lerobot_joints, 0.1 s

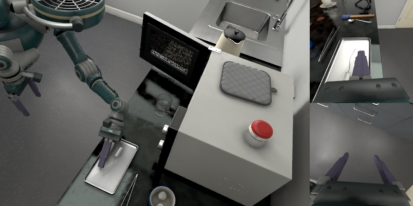R joints 95 6 -84 92 -83 89 28, 292 48 132, -3 12 -99, 86 -51 -8, 80. L joints 43 16 16 46 53 -65 110, 555 241 18, 68 -50 -54, -59 -81 0, 0. Torso joints 591. Camera 945 189 843, -56 33 -76, 37 92 13
{"right_j1.pos": 94.8, "right_j2.pos": 5.7, "right_j3.pos": -84.4, "right_j4.pos": 91.9, "right_j5.pos": -83.0, "right_j6.pos": 89.2, "right_j7.pos": 27.5, "right_grip.pos": 100, "left_j1.pos": 43.3, "left_j2.pos": 15.8, "left_j3.pos": 15.7, "left_j4.pos": 45.8, "left_j5.pos": 52.9, "left_j6.pos": -64.5, "left_j7.pos": 109.7, "left_grip.pos": 0, "t1.pos": 590.5}

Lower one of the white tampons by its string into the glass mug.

{"right_j1.pos": 94.8, "right_j2.pos": 5.7, "right_j3.pos": -84.4, "right_j4.pos": 91.9, "right_j5.pos": -83.0, "right_j6.pos": 89.2, "right_j7.pos": 27.5, "right_grip.pos": 100, "left_j1.pos": 41.1, "left_j2.pos": 16.1, "left_j3.pos": 15.4, "left_j4.pos": 53.6, "left_j5.pos": 51.4, "left_j6.pos": -67.8, "left_j7.pos": 115.2, "left_grip.pos": 0, "t1.pos": 590.5}
